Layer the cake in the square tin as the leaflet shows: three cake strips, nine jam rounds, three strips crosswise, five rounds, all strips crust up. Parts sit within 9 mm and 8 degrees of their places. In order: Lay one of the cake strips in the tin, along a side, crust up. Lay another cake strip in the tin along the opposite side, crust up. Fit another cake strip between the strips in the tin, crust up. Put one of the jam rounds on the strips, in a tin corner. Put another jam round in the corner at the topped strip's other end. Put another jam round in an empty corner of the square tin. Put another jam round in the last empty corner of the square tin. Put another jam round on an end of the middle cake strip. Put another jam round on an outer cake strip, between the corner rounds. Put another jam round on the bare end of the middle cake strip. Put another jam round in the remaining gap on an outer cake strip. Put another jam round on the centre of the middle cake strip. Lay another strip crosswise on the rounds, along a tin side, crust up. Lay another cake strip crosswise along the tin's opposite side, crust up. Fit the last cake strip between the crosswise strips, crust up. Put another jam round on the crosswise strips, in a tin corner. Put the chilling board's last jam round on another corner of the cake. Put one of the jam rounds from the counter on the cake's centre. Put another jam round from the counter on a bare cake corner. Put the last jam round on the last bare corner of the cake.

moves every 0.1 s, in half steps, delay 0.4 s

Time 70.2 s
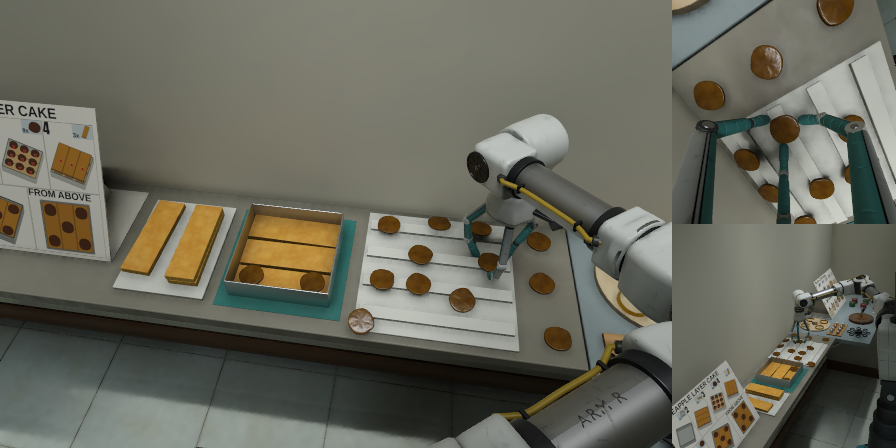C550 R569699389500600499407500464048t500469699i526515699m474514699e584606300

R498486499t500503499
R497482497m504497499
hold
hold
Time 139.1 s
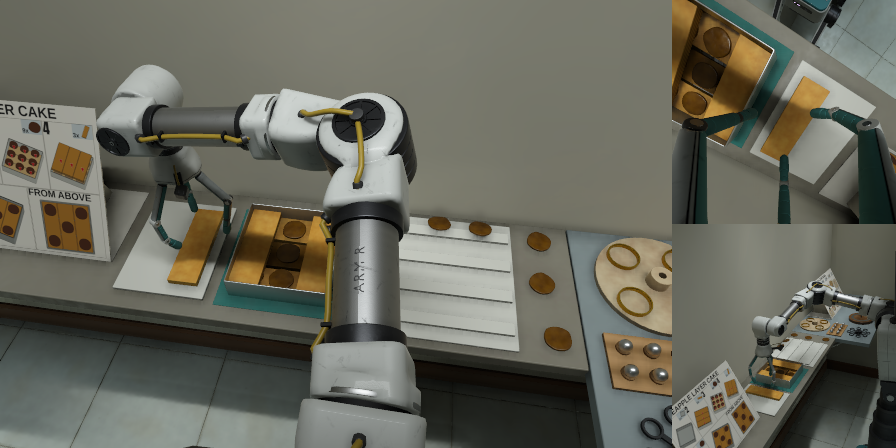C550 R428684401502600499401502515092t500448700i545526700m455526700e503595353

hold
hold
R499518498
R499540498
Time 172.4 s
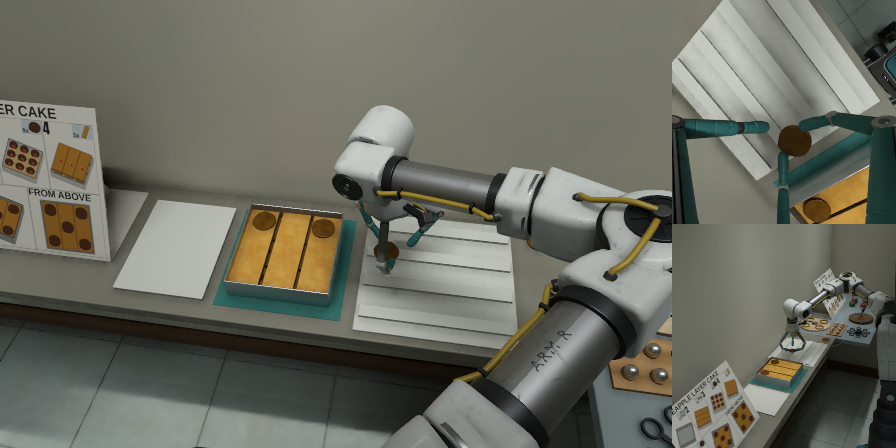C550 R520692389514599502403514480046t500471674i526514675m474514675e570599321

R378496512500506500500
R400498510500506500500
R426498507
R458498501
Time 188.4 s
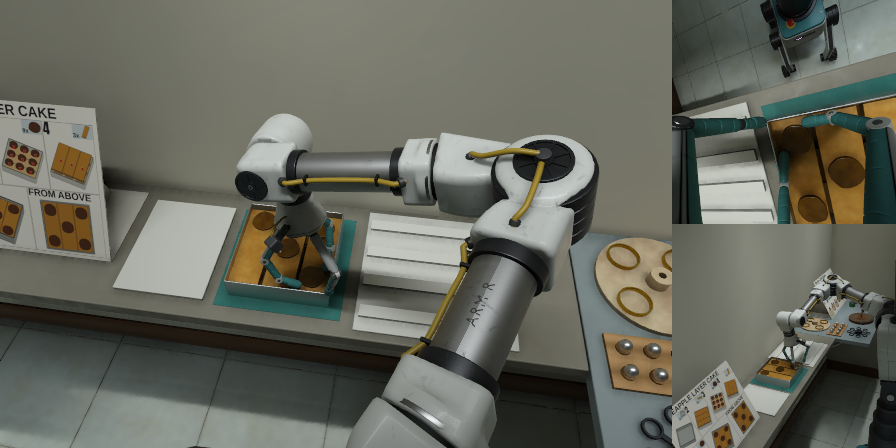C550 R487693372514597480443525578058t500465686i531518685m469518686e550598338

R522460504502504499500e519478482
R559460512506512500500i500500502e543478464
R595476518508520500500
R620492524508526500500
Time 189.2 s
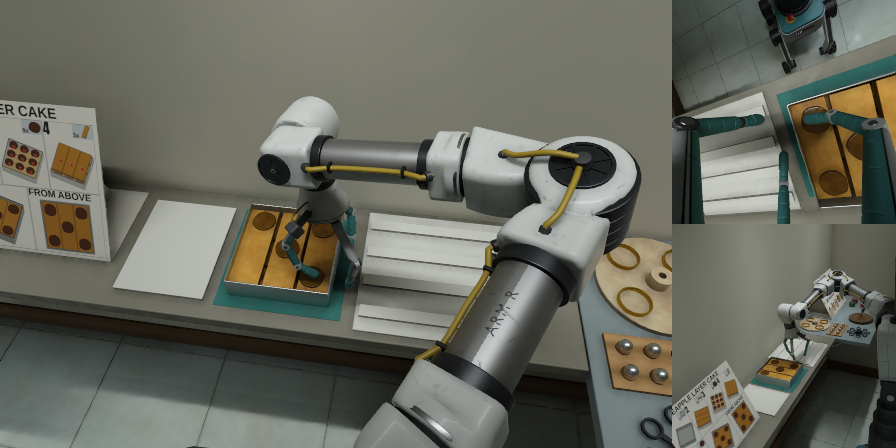C550 R499687375513598482450522584065t500461690i534520690m466519690e556594332

R627496527508528500500
R627494529510528501500
R629494527510528501500
R627494527510528501500e527510462
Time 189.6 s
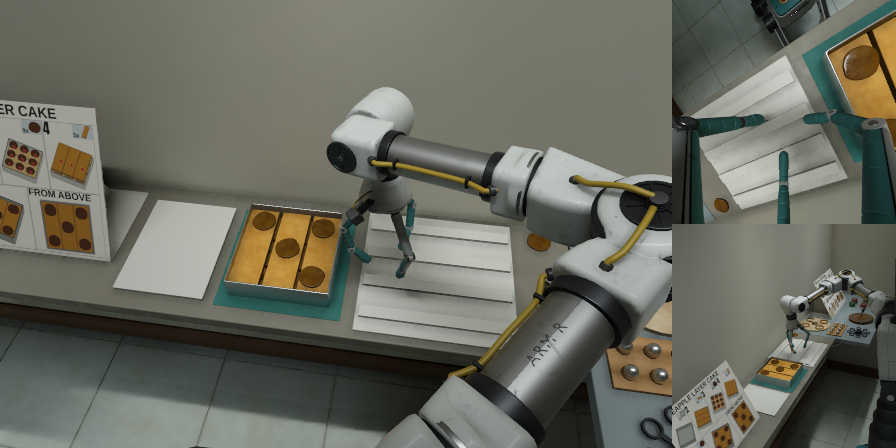C550 R522687381509599486465516592065t500461690i534520690m466519690e569595321

R629494527508528500500
R627494527508528502500
R627496527508528502500
R629496529508530502500
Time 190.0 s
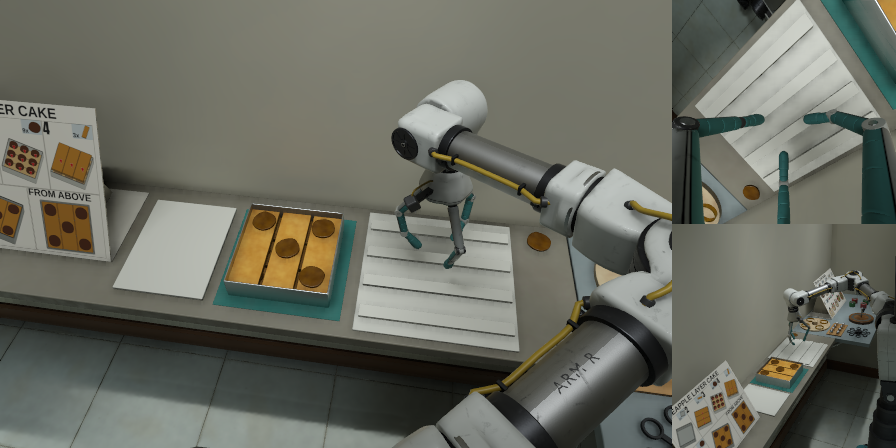C550 R546686387506599490482511598065t500461690i534520690m466519690e577598311

R627498529508528502500
R621514527508524502500e494514513
R612532524506518500500
R586542517504512499500
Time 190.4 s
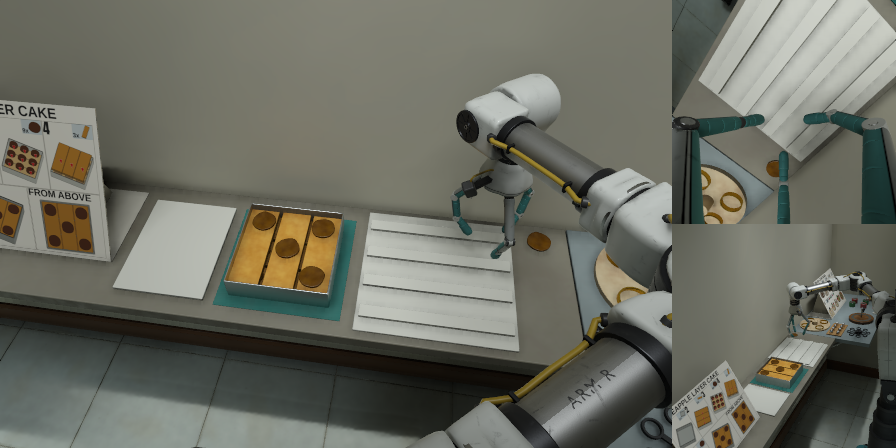C550 R569686392502600494500506600065t500461690i534520690m466519690e580600306

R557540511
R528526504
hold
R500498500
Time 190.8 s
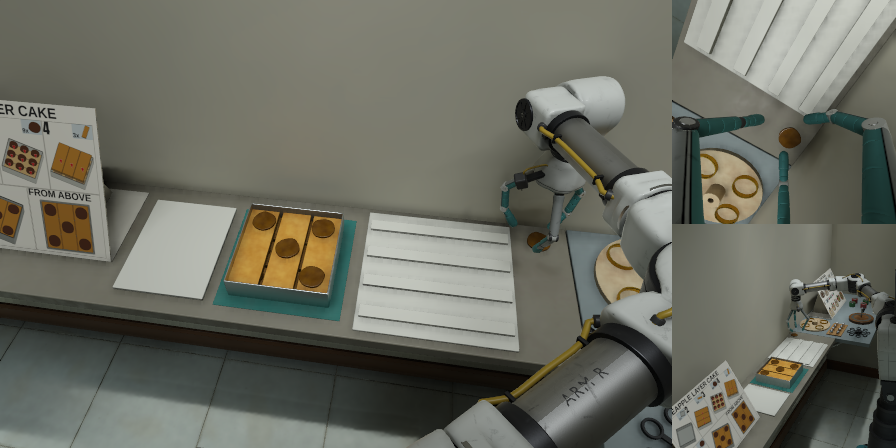C550 R591690398499600497514503599065t500461690i534520690m466519690e580602307

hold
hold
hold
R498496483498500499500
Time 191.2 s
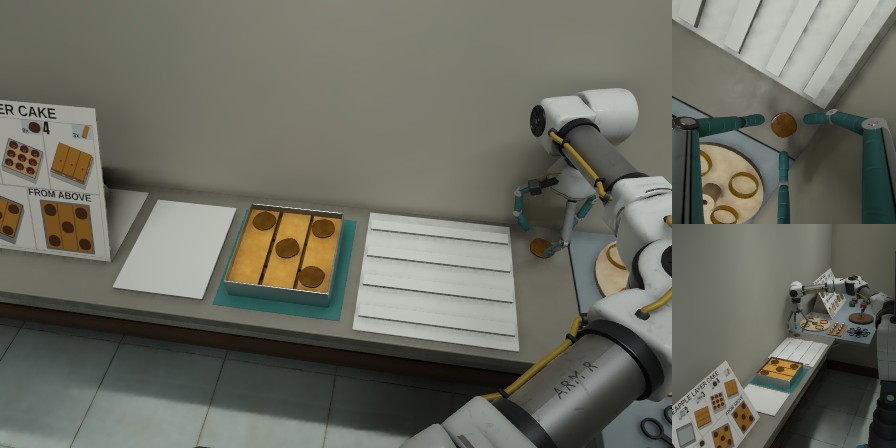C550 R597695399500600498516502599065t500461690i534520690m466519690e579606310

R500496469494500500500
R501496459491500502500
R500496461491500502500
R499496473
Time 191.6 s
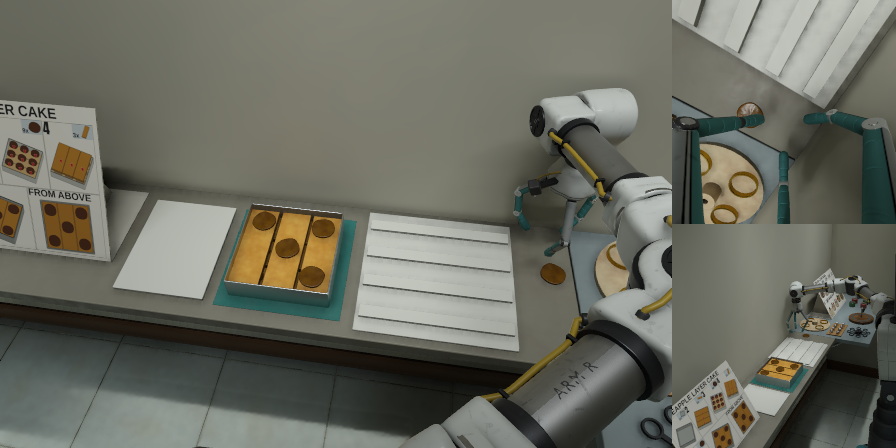C550 R597695399500600498516502599065t500461690i534520690m466519690e579606310

hold
hold
hold
hold
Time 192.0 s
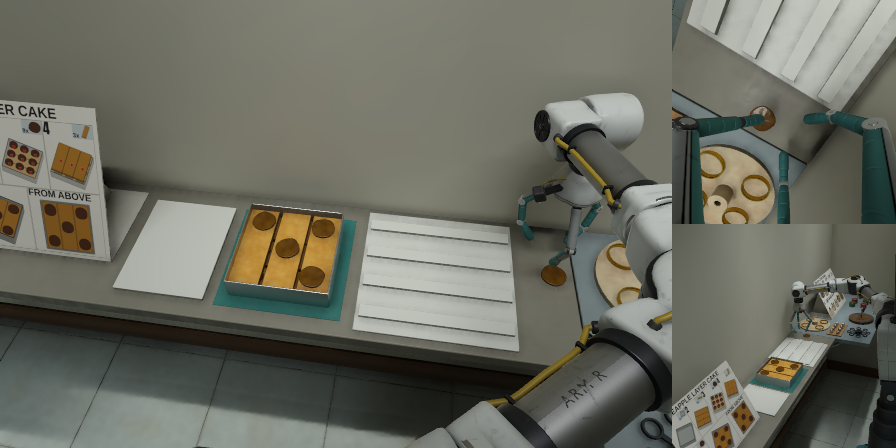C550 R597695392499600493516507599065t500461690i534520690m466519690e581606307

R499496481498490499500
R501496465496482499500
R505494450494474500500e514496473
R507496444492470500500
R507496446492470500500
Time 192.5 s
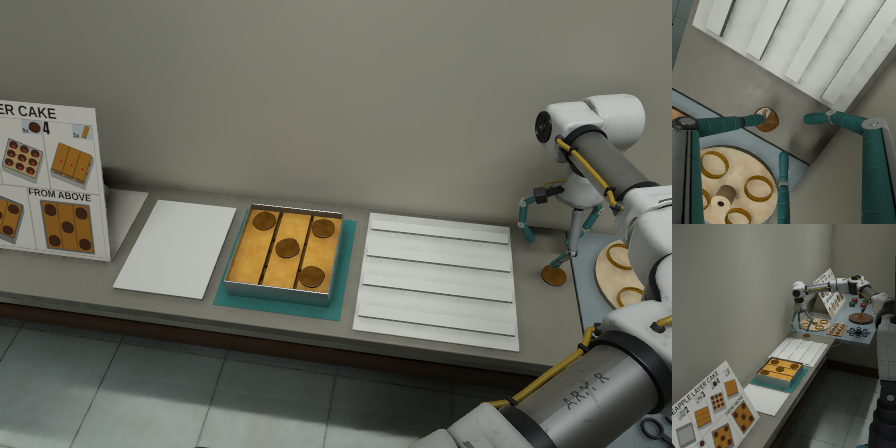C550 R597694391499600493515507599065t500461690i534520690m466519690e581606306

R504496454492474500500
R502496469494484500500
R498496485
hold
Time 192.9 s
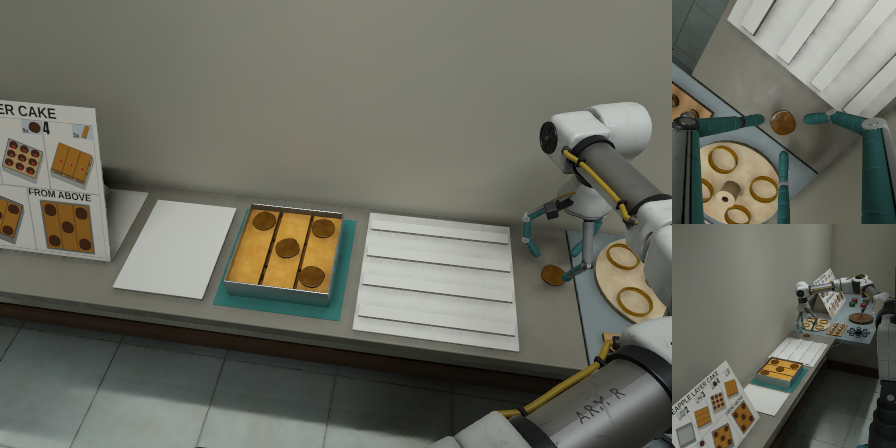C550 R599694383501599489499511599065t500461690i534520690m466519690e584605301

hold
hold
hold
R499514498
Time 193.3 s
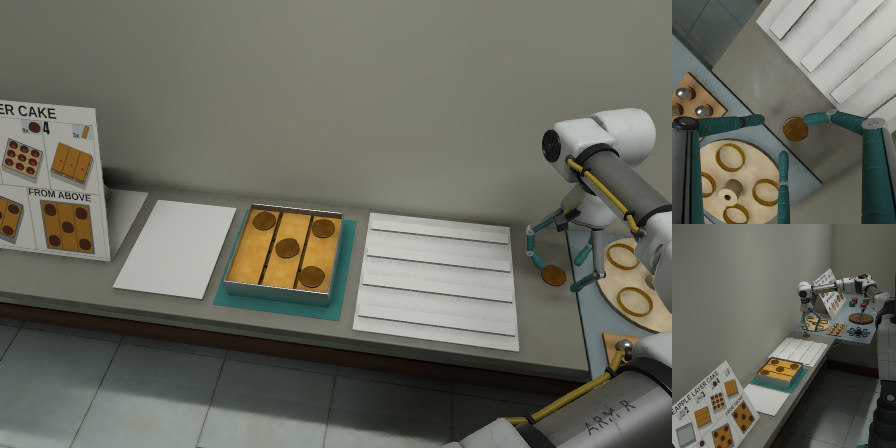C550 R599694378502599486490514598065t500461690i534520690m466519690e585605297

R499532498
R499540498
R498536499
R499524498
R499516498t500502494i498499494m502499494
R497508497t500504499i495497499m505498499
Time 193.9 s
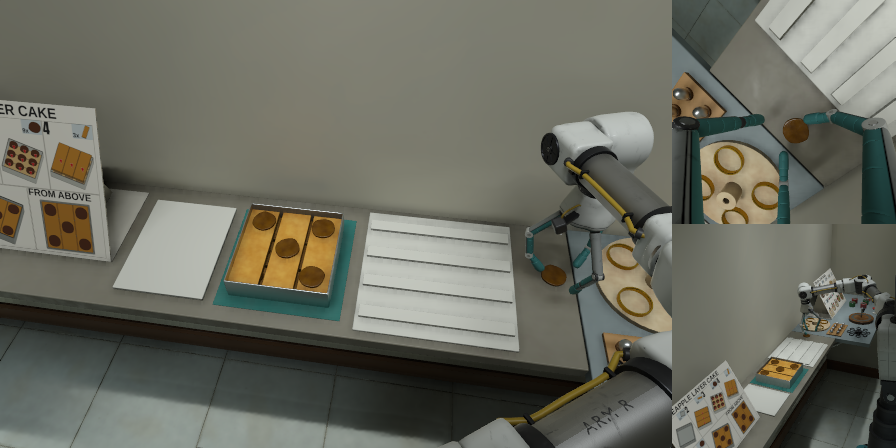C550 R599696378502599486490514598065t500461690i534520690m466519690e585606298

R497506497t500501496i499499496m501500496
R497504497
R499506496t500501493i500500493m500500493
R499504498t500502499i498499499m502499499
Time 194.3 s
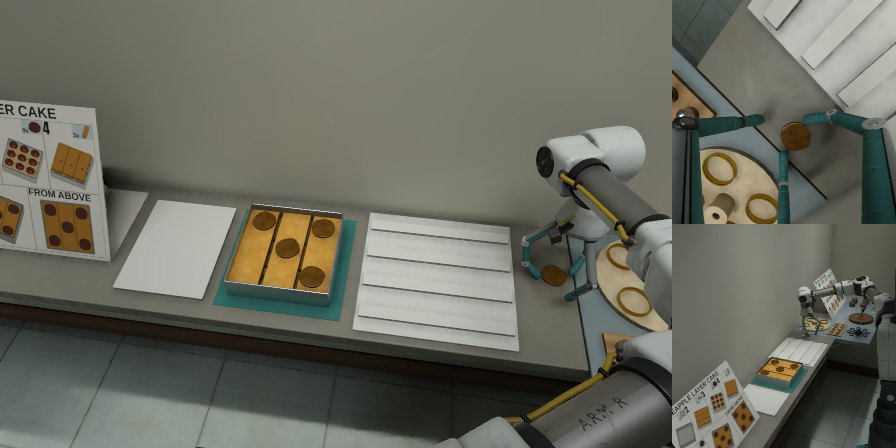C550 R600702378502599486490514598063t500462689i533519689m467519689e585608299

R499504498t500505498i494497498m506497498
R497502497t500500497i500500497m500500497
R497506495t500500493i500501493m500500493
R499506498t500499501i501501501m500500501
